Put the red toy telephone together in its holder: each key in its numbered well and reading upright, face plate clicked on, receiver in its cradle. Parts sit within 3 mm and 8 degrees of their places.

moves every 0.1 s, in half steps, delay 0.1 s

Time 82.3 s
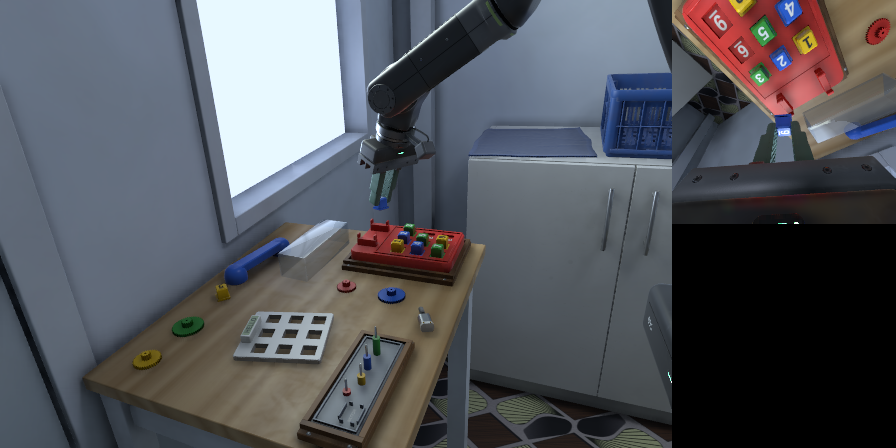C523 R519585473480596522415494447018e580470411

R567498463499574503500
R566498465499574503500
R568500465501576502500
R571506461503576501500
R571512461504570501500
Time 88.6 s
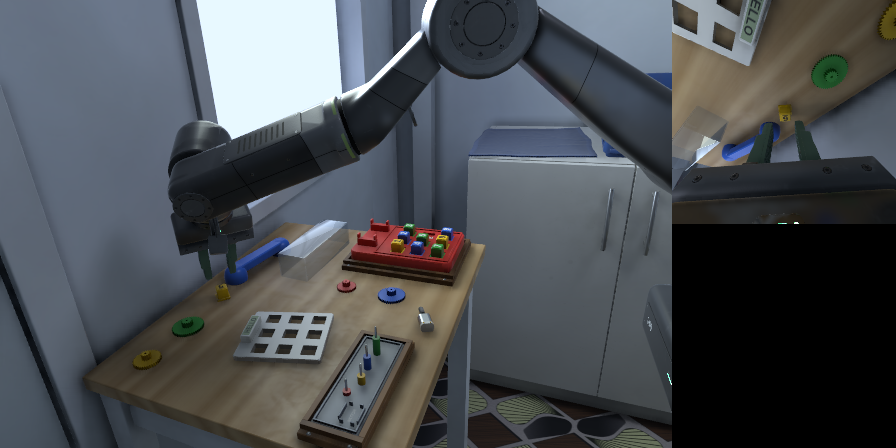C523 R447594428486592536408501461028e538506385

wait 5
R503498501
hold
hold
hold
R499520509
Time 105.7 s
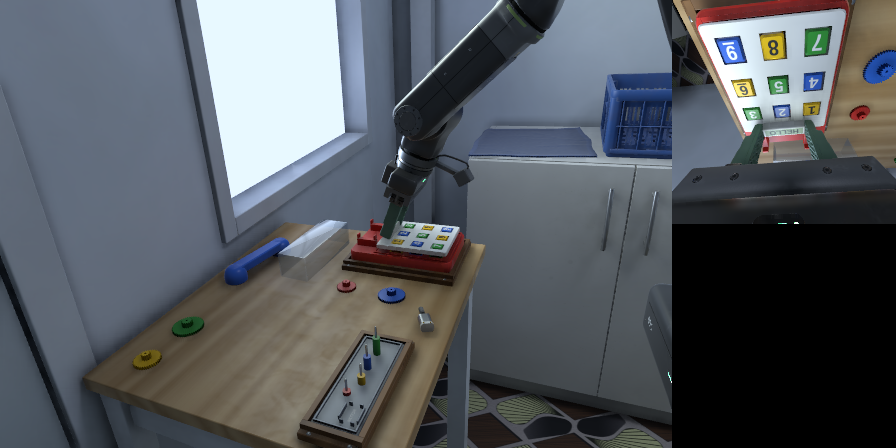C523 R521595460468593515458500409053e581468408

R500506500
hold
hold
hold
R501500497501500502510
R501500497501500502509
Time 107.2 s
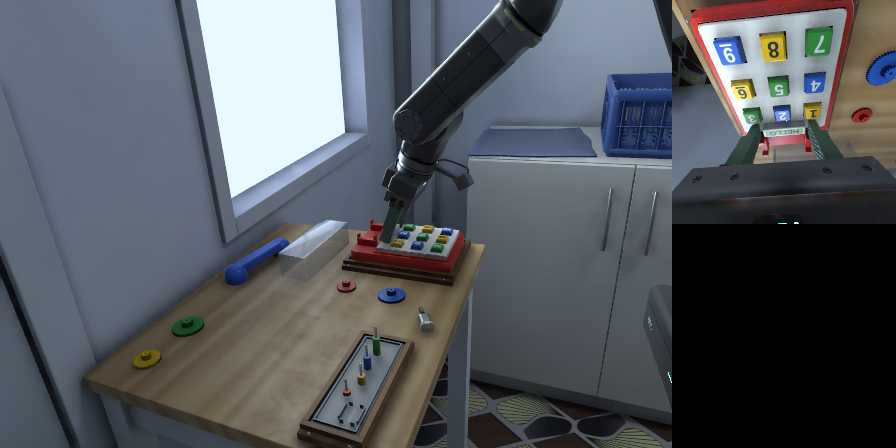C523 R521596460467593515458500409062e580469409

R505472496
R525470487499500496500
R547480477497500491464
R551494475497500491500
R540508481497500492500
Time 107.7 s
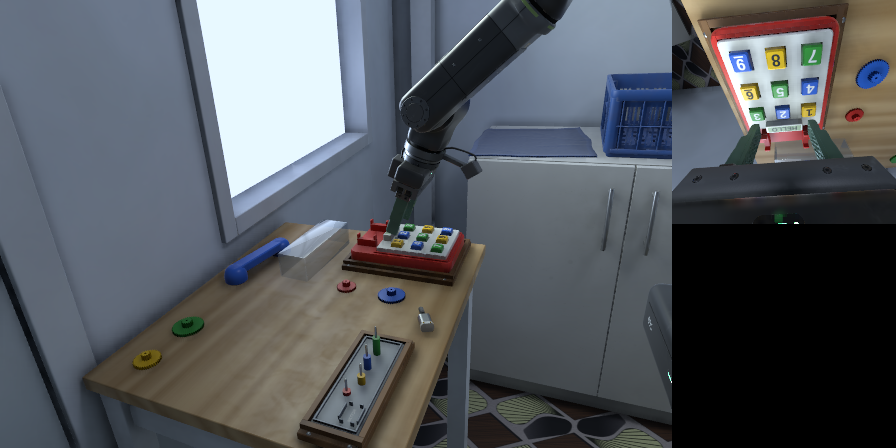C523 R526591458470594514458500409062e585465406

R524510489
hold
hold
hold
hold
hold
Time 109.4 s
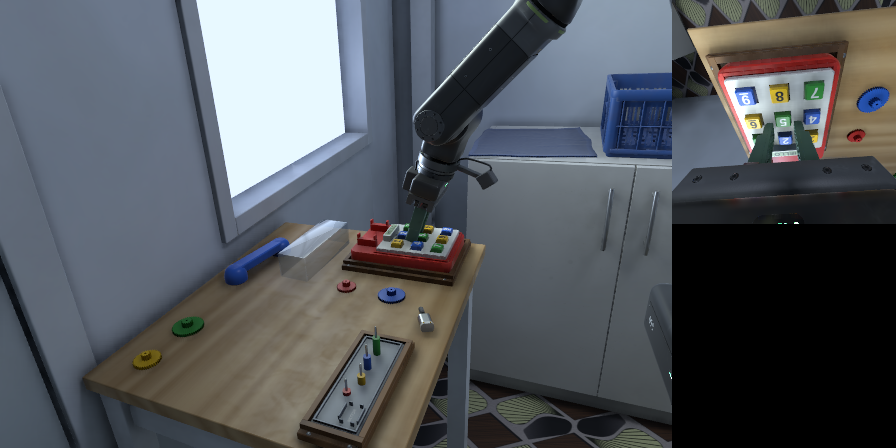C523 R531597455473595513458500409026e583466407

R496534499
hold
hold
R496506501
R492478501497502499516
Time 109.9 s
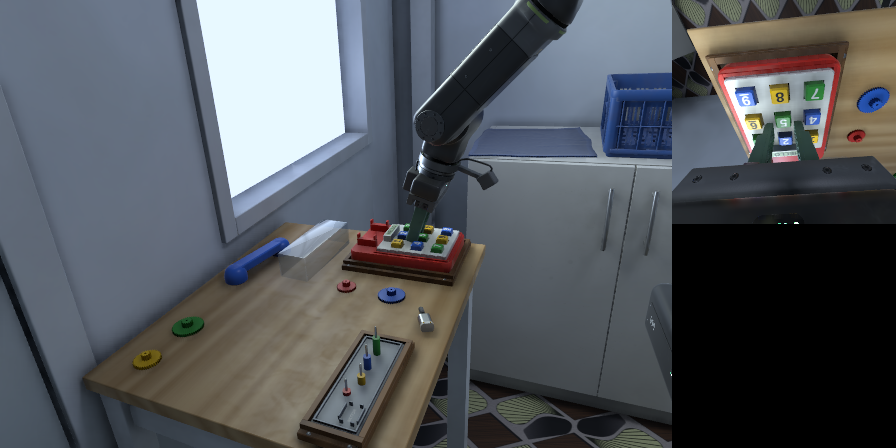C523 R531597455473595513458500409026e583467407

R463452505491518503500
R437442508483536506500
R417462511476552509500
R407484513471560508500
R404494511468564505500
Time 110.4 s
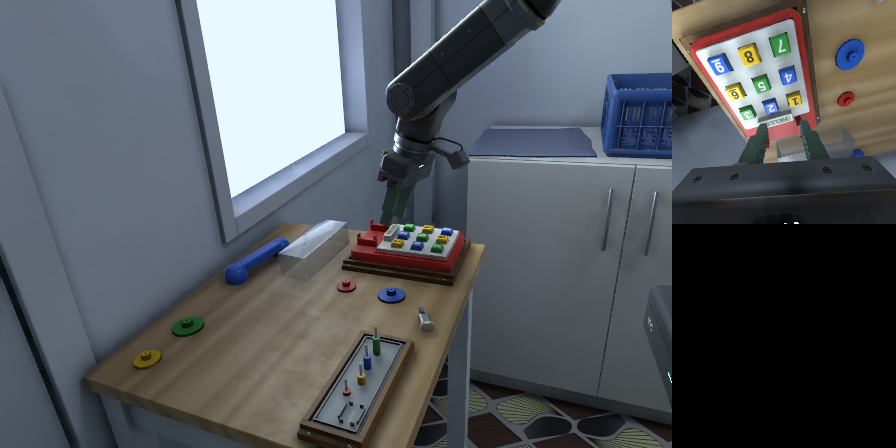C523 R519588457472596508438488422042e583467406

R406498511467564503500
R409498512466564500500
R409498512467564497500
R409498512466564495500
R410498511466562493500
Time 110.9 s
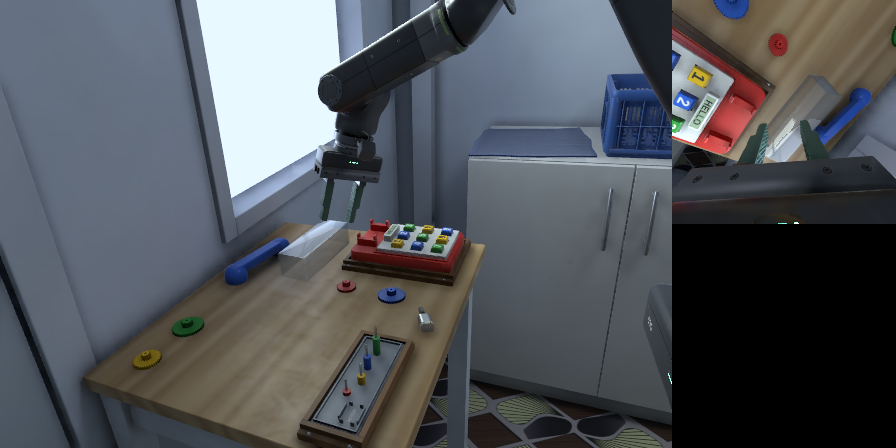C523 R493587460473596495407473477042e568479413

R410500511466562489500
R410502509467562484500
R407510508468560482500
R410520505470556481500
R434530499478540487500
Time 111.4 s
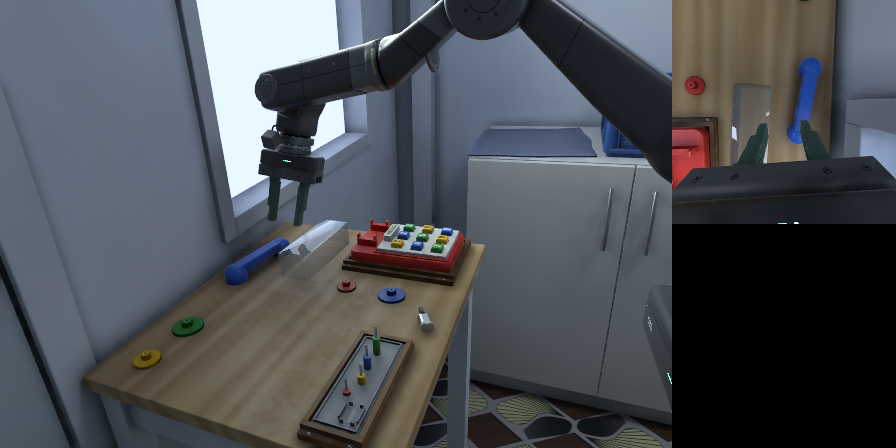C523 R469588463479595479408488538042e551501421

R461530493487522494500
R485516493495510498500
R495506498
R500498500
hold
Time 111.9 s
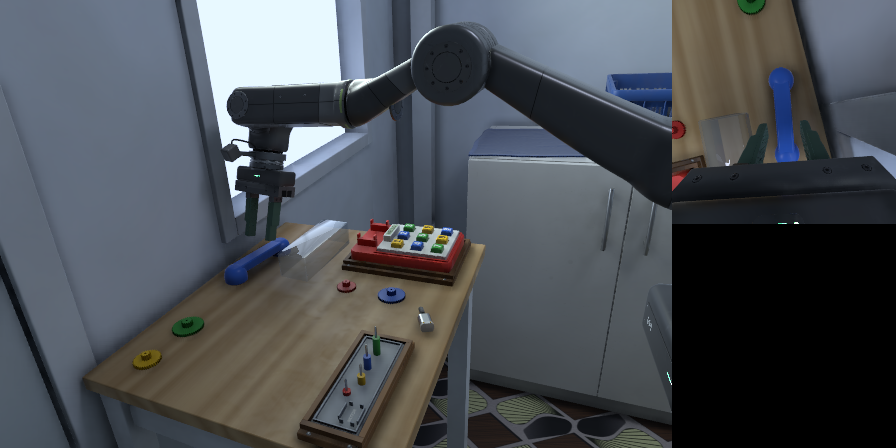C523 R459594462481594472418500557042e543518423

hold
hold
R497520492
R493540488
R492548484
R493538488
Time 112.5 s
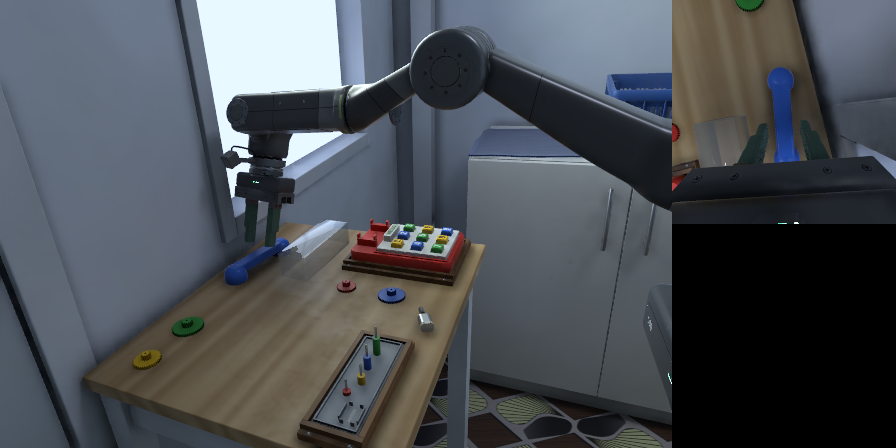C523 R458599461481594472418500557042e542520423

R497522492
hold
hold
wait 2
R502498499500500500479
hold
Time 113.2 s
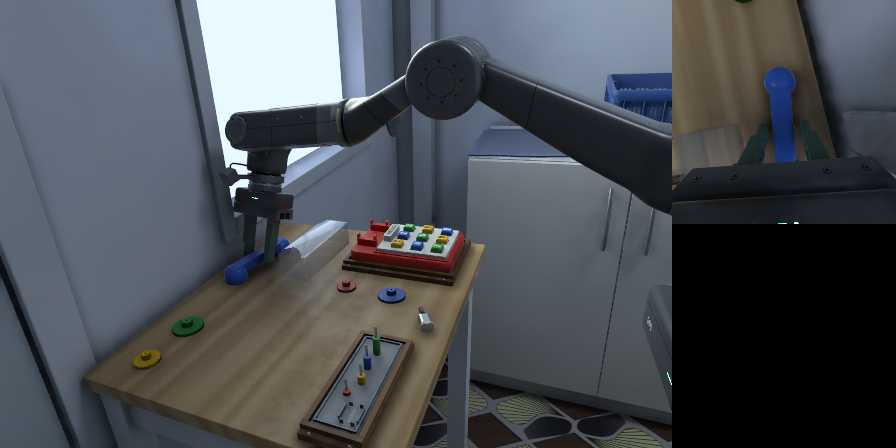C523 R457604459481594473418500557042e540522423

hold
hold
hold
hold
R501498497501500502494
hold
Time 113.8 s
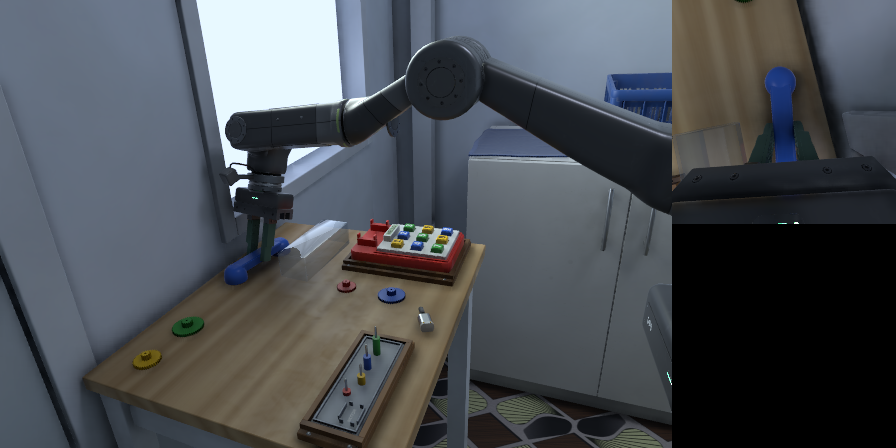C523 R457604459481594472418500557025e540522423

hold
hold
R502470499
R504442499
R523416500500498500500
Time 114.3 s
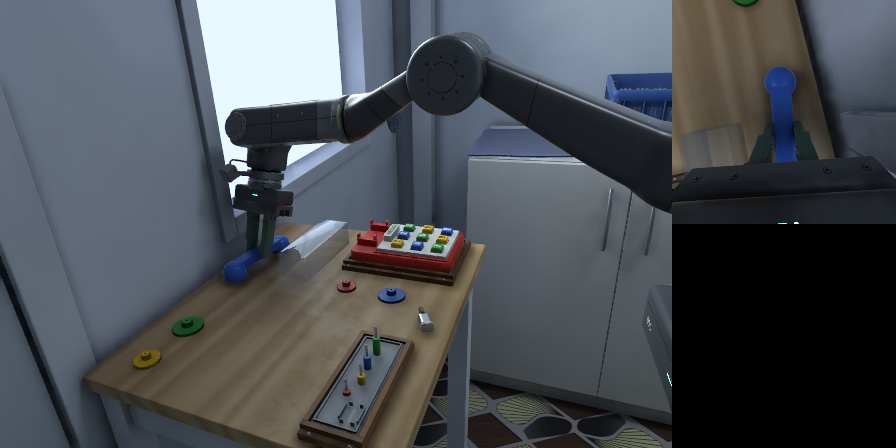C523 R457601459481594473418499557025e541521422

R548414502500494500500
R578432504500492500500
R601462504499490498500
R612484504500490500500
R615494507500490500500
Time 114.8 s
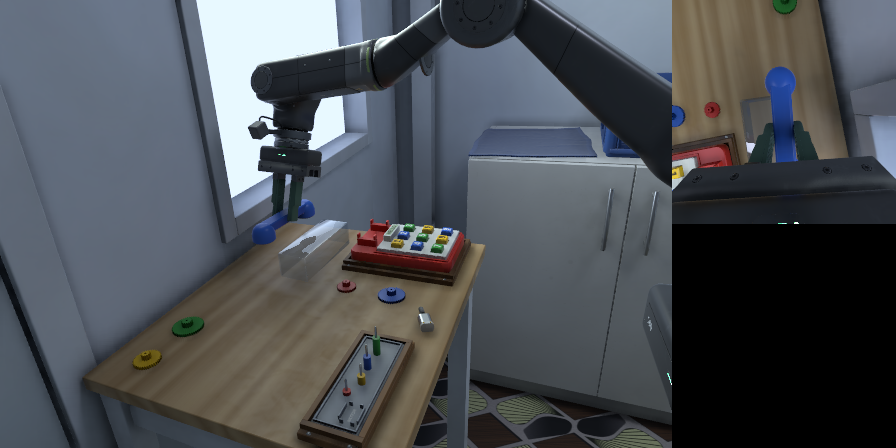C523 R475585460482594472414499551025e552500421

R615498505499490498500
R615500505499490498500
R613502506500490500500
R604504505502492499500
R575514502501494497500
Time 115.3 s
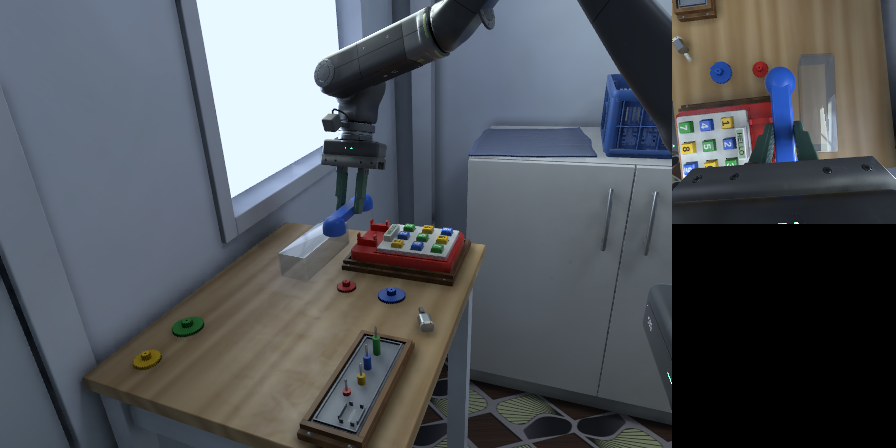C523 R505585463484594470410499544025e568483422

R543522501
R517516500
hold
hold
hold
R499510498
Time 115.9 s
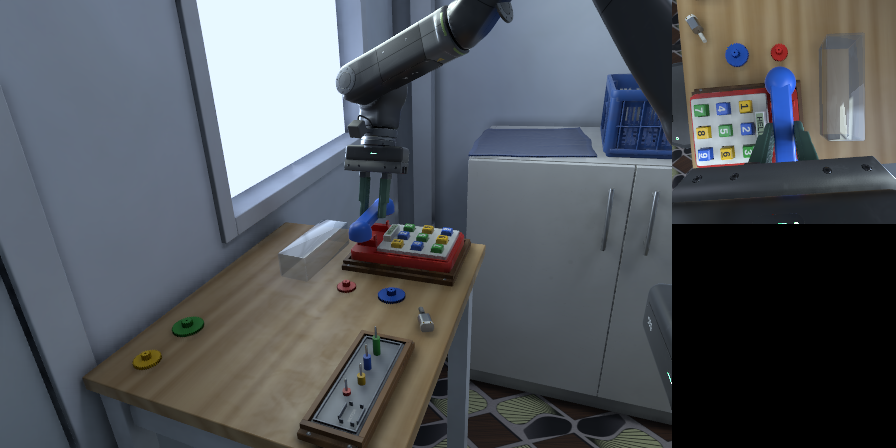C523 R513589463486594470409500542025e572481423

R499522498
R499524498
R501520497501500502500
R501516497
R502512499
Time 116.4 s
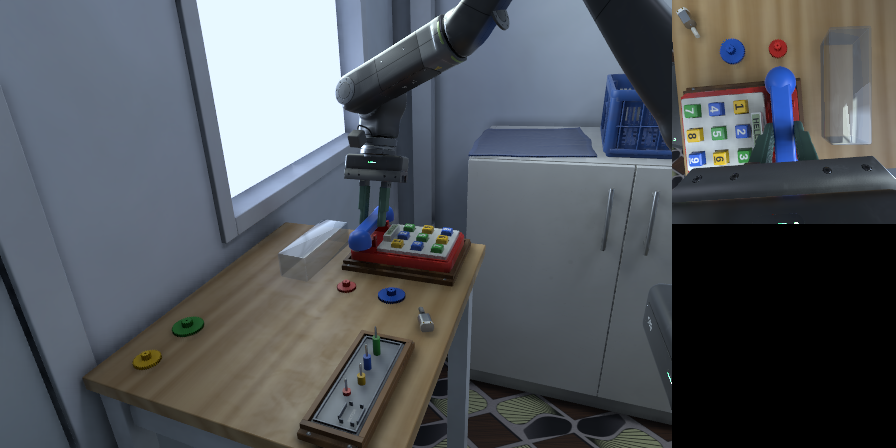C523 R512593463486594470409499542025e571483424

hold
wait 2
R501498497500500500510
R501498497500500500508
hold
hold
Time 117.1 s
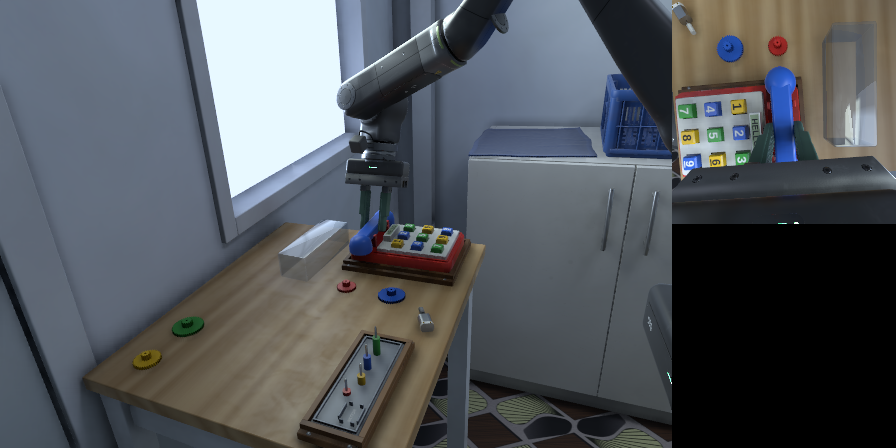C523 R513595463485594470409499542025e570483425

hold
hold
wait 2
R502472499
R503442497500500500540
R515418488500500500540
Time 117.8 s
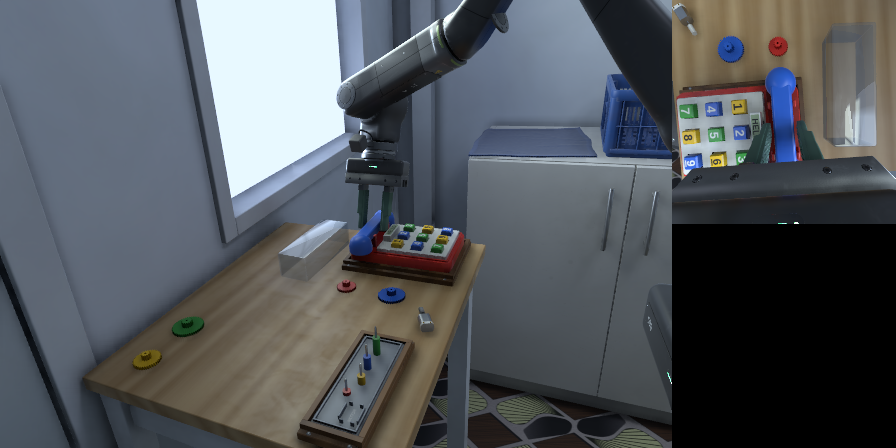C523 R513594463485594470409499542033e571483424

R528414477500500500540
R540418469500500500540
R547428464500500500540
R541446466500500500540
R533462473500500500540
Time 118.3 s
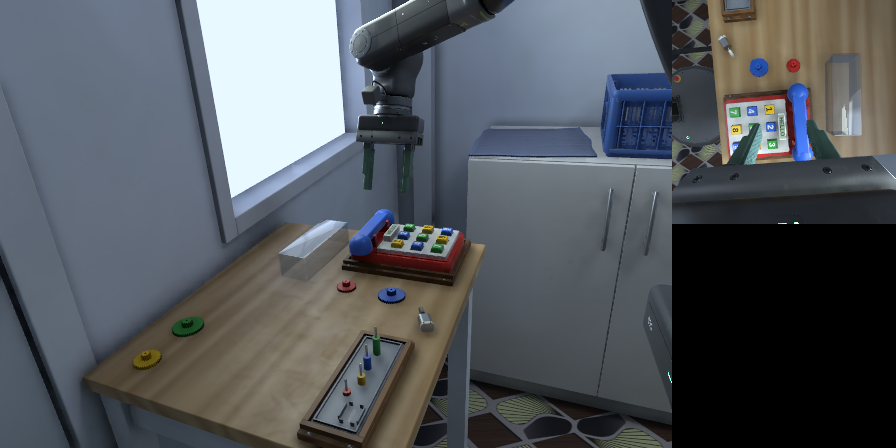C523 R520573458485594470409499542069e583470415

R518482485499500498529
hold
hold
hold
hold
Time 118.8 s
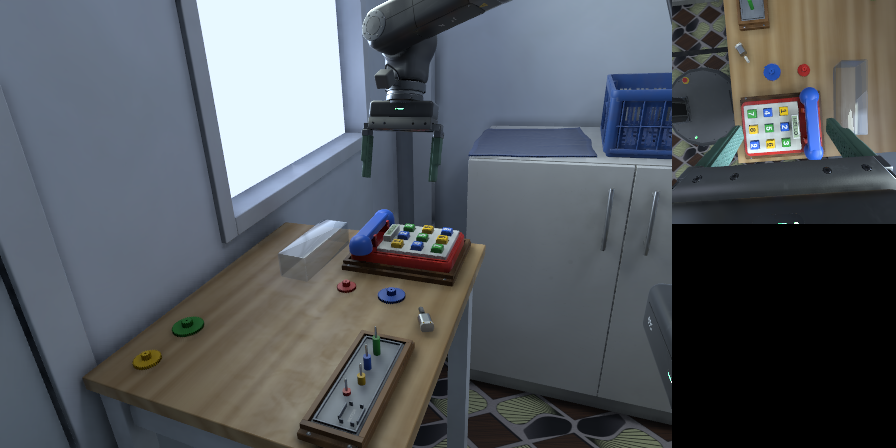C523 R524568454486594470409500542110e587466412

hold
hold
hold
hold
hold
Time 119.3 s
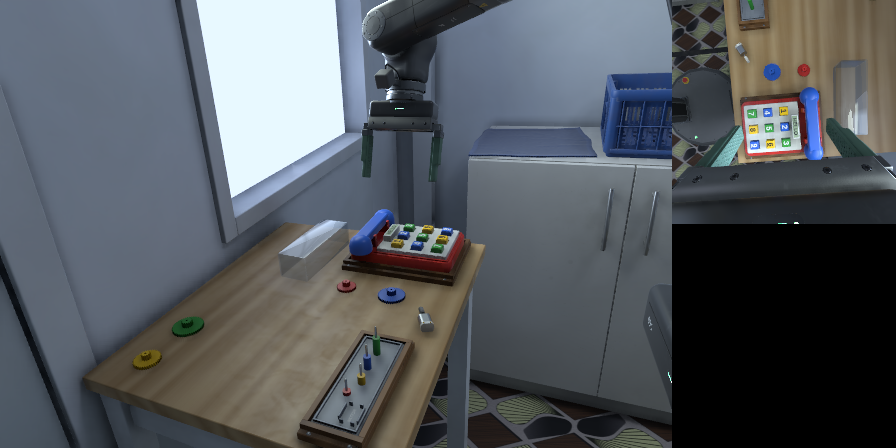C523 R524568454486594470409500542110e587466412

hold
hold
hold
hold
hold
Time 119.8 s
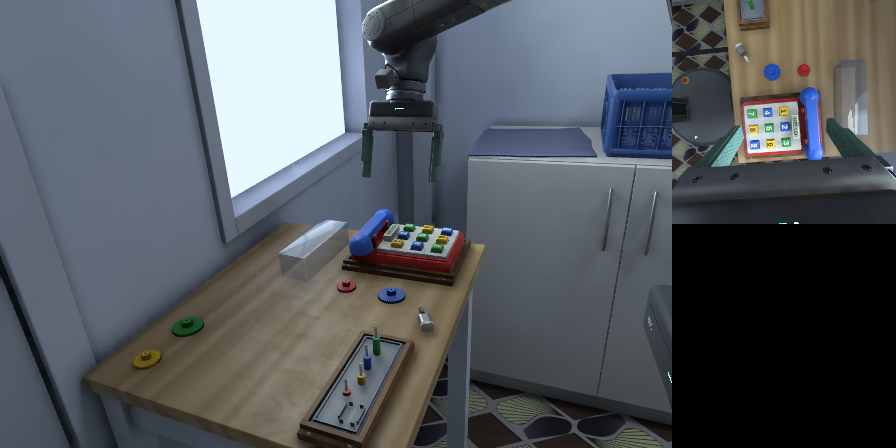C523 R524568454486594470409500542110e587466412

done
